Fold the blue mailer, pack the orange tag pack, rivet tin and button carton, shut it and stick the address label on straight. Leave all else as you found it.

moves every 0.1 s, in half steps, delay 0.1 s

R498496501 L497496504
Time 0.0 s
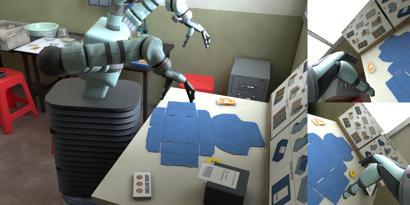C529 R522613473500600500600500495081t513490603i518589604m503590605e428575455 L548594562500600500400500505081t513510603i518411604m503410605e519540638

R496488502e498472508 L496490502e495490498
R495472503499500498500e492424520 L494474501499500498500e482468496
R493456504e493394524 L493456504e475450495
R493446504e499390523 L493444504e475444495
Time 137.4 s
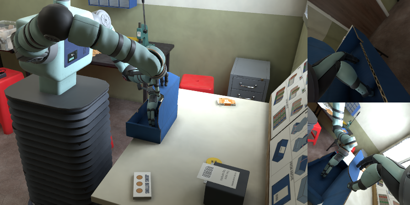C529 R510612491510597524538474589046t513510605i518569605m504569605e439543437 L504666522515599495516502599081t513511602i518415605m504410605e473646608

R506488476522526513500t500506500i500495500m500498500
R508490476523524515500t500499500i500499500m500499500
R509492478523524515500t500505499i500495499m500497499
R509492478523524515500t500499500i500501500m500499500
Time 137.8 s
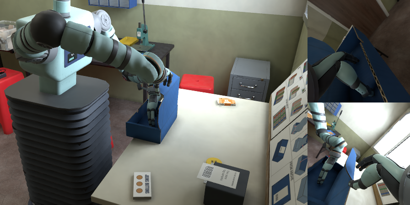C529 R511610486505592539557465574039t513514604i518564605m504566605e436546433 L504666522515599495516502599081t513511602i518415605m504410605e473646608

R506494476523524515500i500501500 Lt504493502
R507496478522524513500
R507498478522524513500
R507498478523524515500
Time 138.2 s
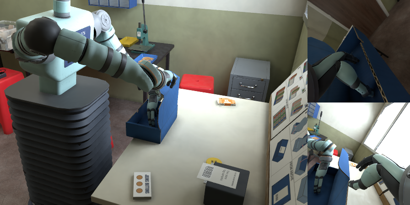C529 R513609481504584554573461556041t513513605i518566605m504567605e433550429 L504666521515599495516503599081t513512602i518416605m504410605e473646608

R507500478523524515500
R505506479522524513500
R505508479522524513500
R505510479523524515500 Lt504493501
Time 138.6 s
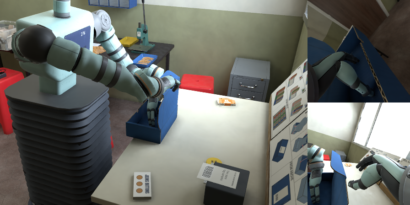C529 R514610477506575565585462537041t513512605i518566605m504567605e430554426 L504666521515599495516503599081t513512602i518416605m504410605e473646608

R506512481523524515500
R506516481522524513500e491520493
R504518482522524513500
R503522480523524515500
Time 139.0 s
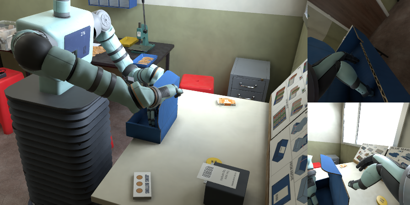C529 R515614472512562577594468511041t513512605i518566605m504567605e427559424 L504666522515599495516503599081t513511602i518415605m504410605e473646608

R503526480523524515500
R504528482520524514500
R504528482520524514500
R504528482523524515500
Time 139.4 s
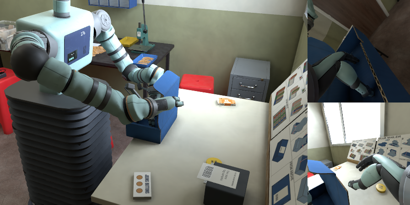C529 R516620468520550584597479489041t513512605i518566605m504567605e425565422 L504666522515599495516503599081t513512602i518415605m504410605e473646608

R504528482523524515500
R503530484522524513500
R503534486522524513500
R506544498520522514500
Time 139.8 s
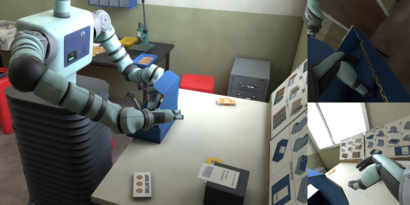C529 R517627465531538587595494469041t513512605i518566605m504567605e423572420 L504666522515599495516503599081t513512602i518415605m504410605e473646608

R509554512517518511500
R508552523511512507500
R509544529
R506526521 Li503511502
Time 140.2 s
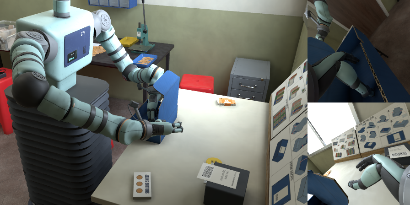C529 R519637469535534587593500462041t513512605i518566605m504567605e424584421 L504666522515599495516503599081t513512602i518415605m504410605e473646608

hold
hold
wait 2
R501500502
R498500501
